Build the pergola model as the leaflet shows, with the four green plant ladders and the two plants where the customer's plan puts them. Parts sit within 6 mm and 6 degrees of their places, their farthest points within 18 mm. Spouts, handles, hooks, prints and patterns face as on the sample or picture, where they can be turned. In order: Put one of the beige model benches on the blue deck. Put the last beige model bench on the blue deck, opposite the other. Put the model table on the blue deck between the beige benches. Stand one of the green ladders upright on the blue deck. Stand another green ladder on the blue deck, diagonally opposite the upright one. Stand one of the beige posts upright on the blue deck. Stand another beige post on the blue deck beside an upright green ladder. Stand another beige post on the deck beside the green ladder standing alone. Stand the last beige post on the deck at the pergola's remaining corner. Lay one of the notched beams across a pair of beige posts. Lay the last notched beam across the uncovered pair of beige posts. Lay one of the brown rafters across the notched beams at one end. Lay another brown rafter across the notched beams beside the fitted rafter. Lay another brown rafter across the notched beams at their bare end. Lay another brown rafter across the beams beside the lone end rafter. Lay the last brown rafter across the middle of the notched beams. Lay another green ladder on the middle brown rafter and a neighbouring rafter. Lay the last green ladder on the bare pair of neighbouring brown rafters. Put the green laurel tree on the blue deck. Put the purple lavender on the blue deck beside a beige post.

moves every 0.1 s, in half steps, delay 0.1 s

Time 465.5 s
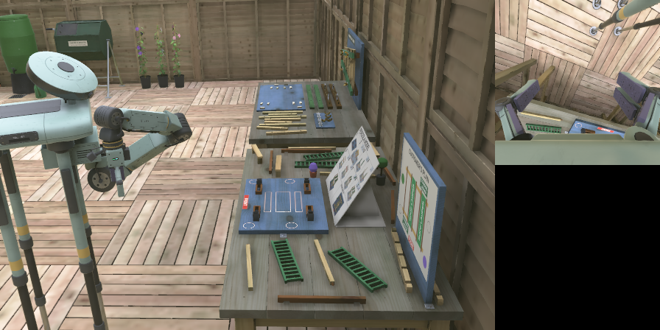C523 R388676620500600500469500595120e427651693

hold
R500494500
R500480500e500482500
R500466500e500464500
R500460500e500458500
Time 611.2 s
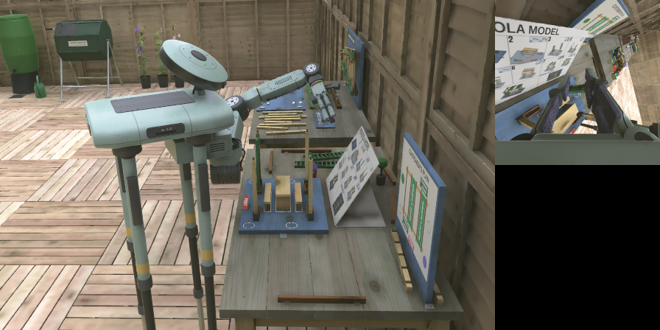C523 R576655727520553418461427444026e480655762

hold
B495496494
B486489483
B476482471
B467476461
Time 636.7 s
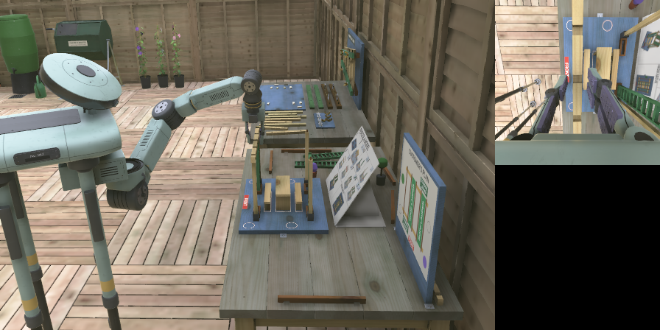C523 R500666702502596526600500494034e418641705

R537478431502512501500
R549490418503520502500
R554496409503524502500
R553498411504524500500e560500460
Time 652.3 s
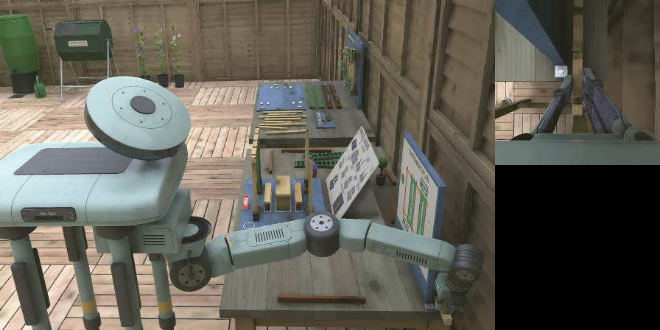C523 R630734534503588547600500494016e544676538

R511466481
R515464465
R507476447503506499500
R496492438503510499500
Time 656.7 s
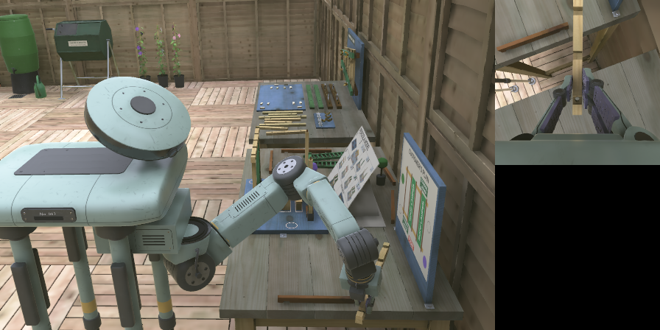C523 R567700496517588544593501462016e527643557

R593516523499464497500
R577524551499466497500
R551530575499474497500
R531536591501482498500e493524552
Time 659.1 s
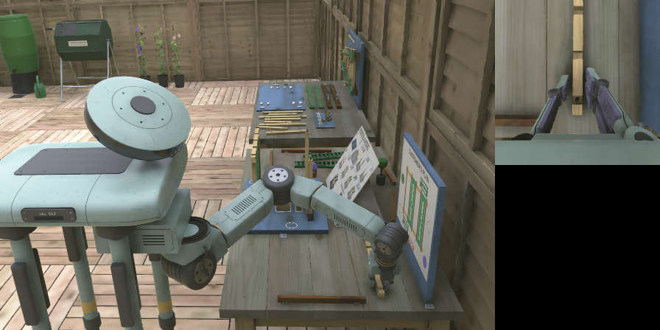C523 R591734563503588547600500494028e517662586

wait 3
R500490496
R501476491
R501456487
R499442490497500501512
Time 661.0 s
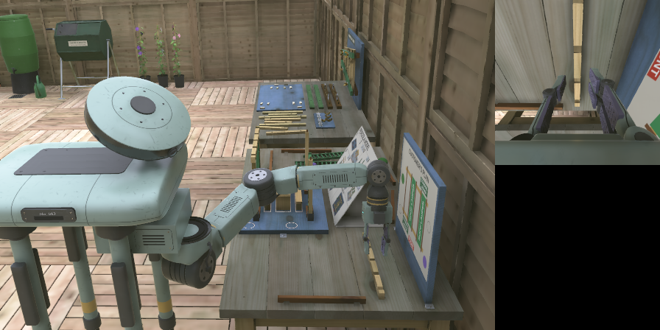C523 R593719586499599484600500494040e504671600

R502512540
R501514519
R500512507
hold
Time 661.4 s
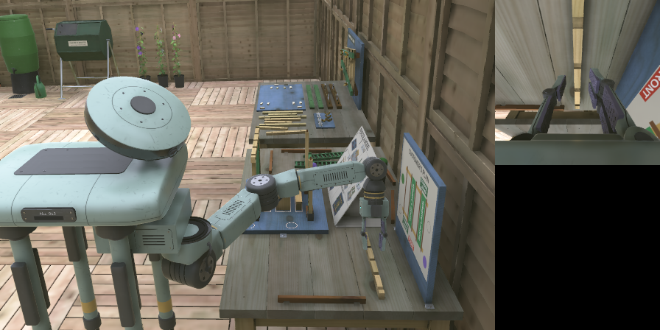C523 R593722594498597474600500494040e505675600

hold
R500500500
hold
hold
R500512500
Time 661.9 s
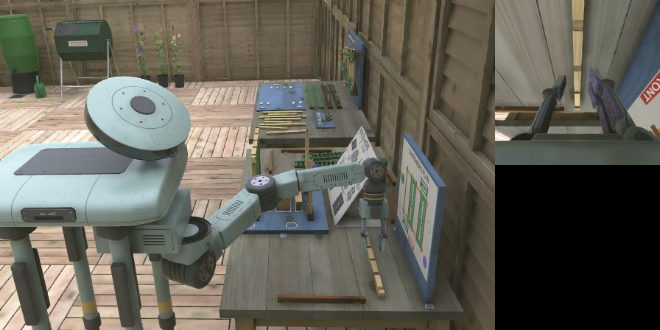C523 R593722595499597475600500494040e505675600

R500528500
R500544500
R499550502
R500542500
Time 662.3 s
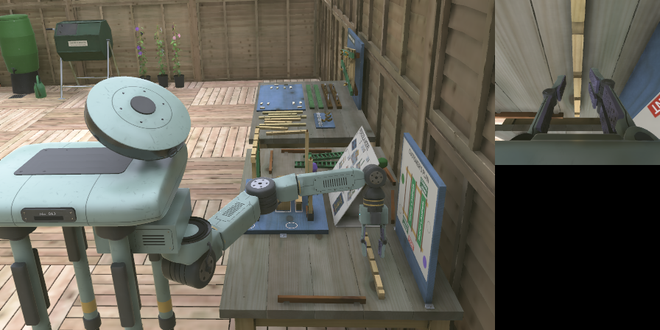C523 R593729595498597475600500494040e505678600

R501526498498500499460
R500514500
hold
hold
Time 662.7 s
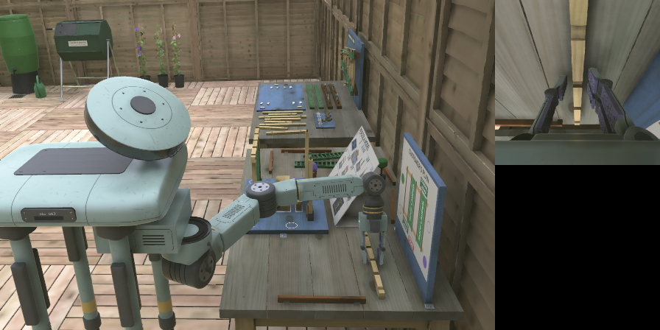C523 R593735595499596474600500494032e504681601

R500500500
hold
hold
R500488500
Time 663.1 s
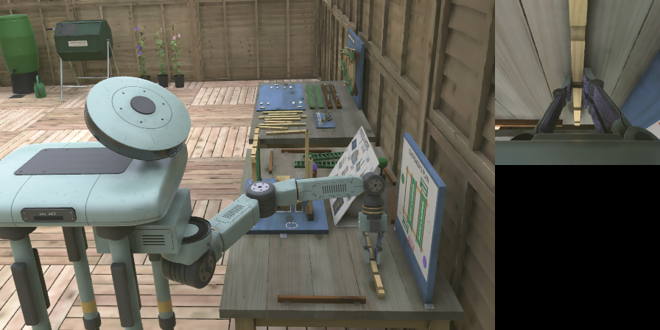C523 R593735595499597474600500494016e504681601

R501474498
R498452492
R494436483500502500500
R488426465500504500500
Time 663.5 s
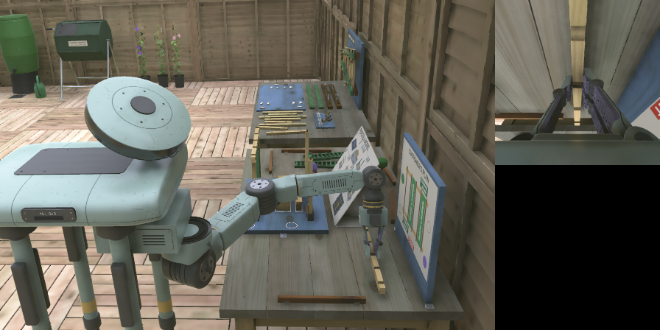C523 R593727594499597474600499494016e504678601

R483420449499506502500e489468499
R480422442497508501500
R481422441497508501500
R479422440498508499500
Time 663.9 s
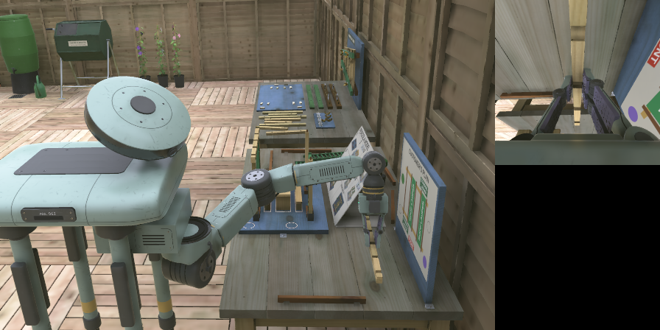C523 R589710583498596474599499489016e502671601

R478424437500508500500
R480424438497508501500
R480426438497510501500
R480424438497508501500
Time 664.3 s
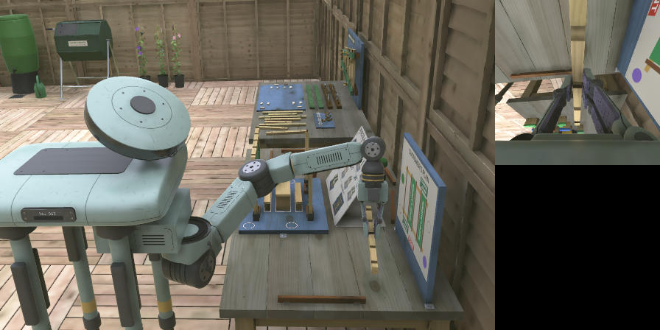C523 R584693569497596473599499483016e501662599

R478424437498508499500
R480424438498508499500
R480424438499508502500
R479422435499508502500
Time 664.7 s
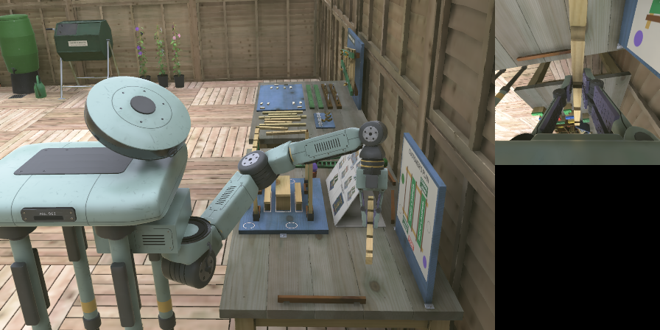C523 R580676555495596473597498477016e502653595

R477424436498508499500
R477428436498508499500
R479432433497508501500
R477440424497508501500
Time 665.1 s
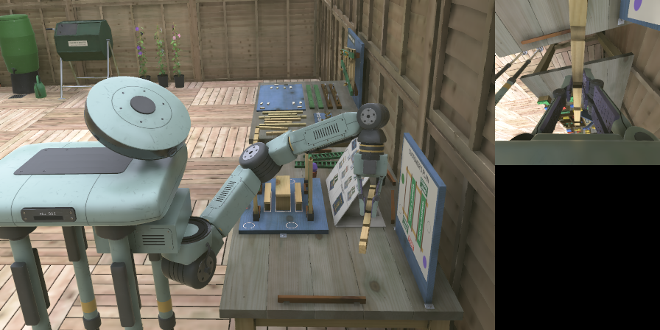C523 R574659541494596473596498471016e504644588

R474450421500508500500
R474474425500508500500
R477498432
R486514453e506508501
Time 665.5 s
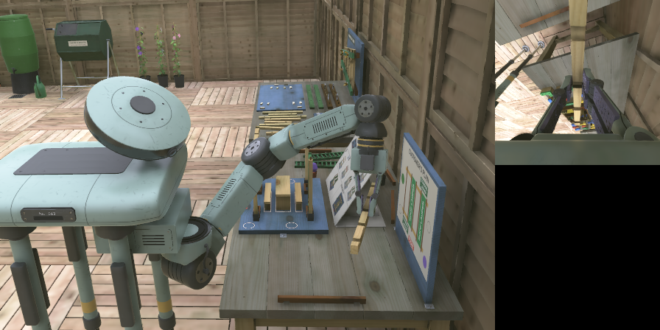C523 R569651524492596473594498465016e506638581

R493518480
R498514496
hold
hold
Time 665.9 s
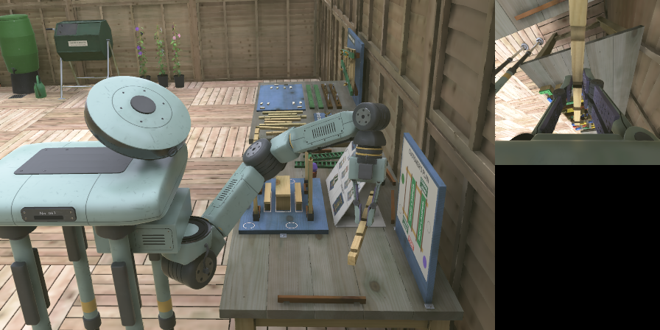C523 R567654520492596472594498465016e507639581

hold
B500501500
B500503501
B500506503
B500510505
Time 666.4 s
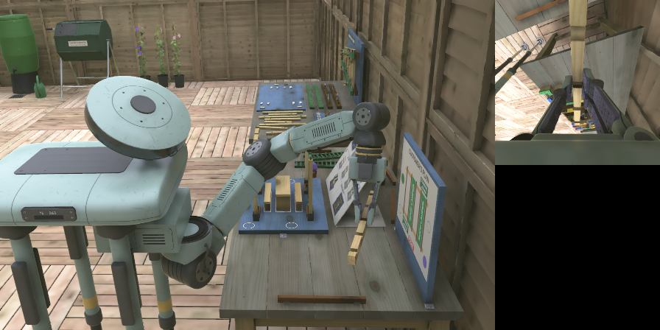C523 R567654521492596473594498466016e507639582

B500513506
B500516507
B500518508
B501521510
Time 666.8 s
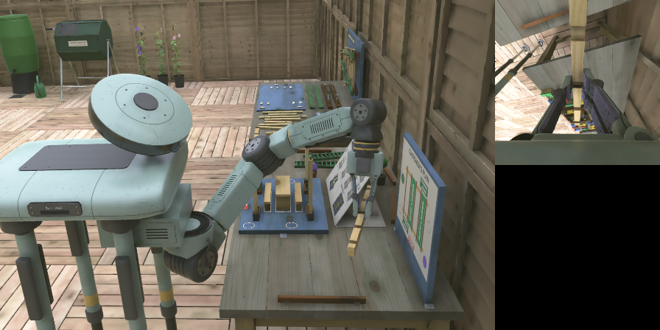C523 R568654530493596472595498467016e506639589

B501524511
B500527513
B500530514
B500532515
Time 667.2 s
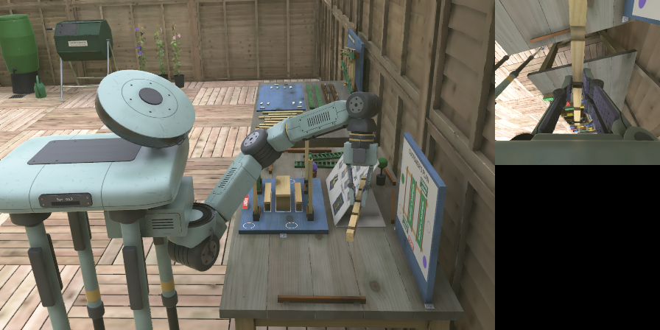C523 R568654548494596472596498471016e505639603

B500534515
B500536516
B500538517
B500539518
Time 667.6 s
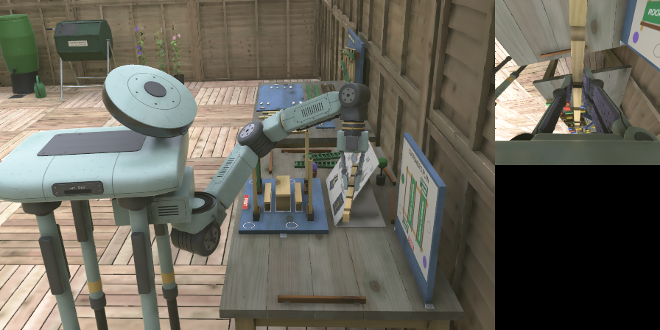C523 R568654571495596472597498476016e502639623

B500540519
B501542520
B501542520
B500544520
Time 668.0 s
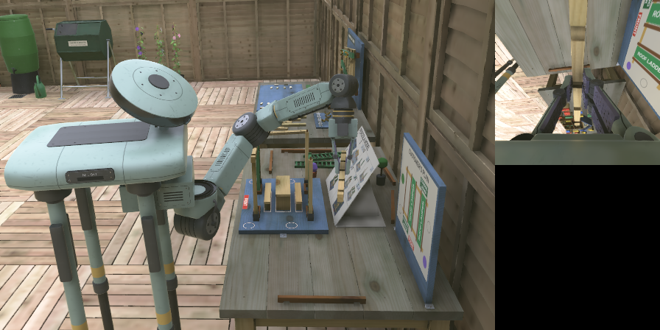C523 R566654599497596472598498481016e497639647

B500544520
B500544520
B500544520
B500544520
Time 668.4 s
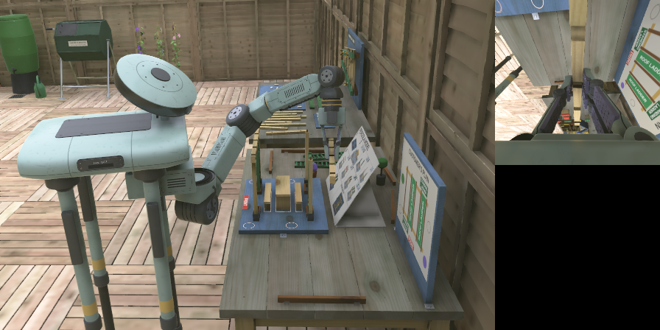C523 R562654629499596471599498488016e490639672

B500544520
B500543520
B500541519
B500541519
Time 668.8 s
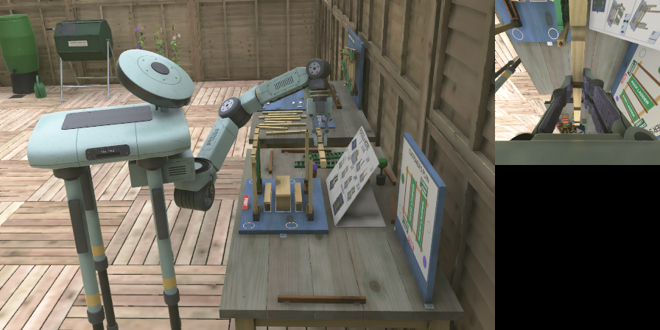C523 R556654658500596471600498494016e482639697

B500540518
B500539518
B500537517
B501534516
